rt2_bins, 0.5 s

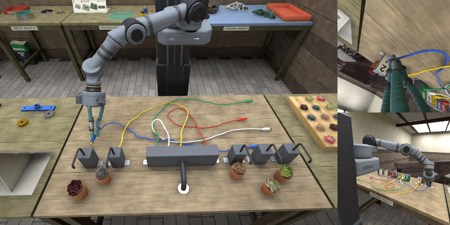R 593 -401 69, 59 -8 -80, -80 11 -59, 13. Base. Camera 1082 -66 719, -69 2 -72, 3 100 0

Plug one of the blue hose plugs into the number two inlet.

0 149 129 116 128 128 150 255 128 128 128
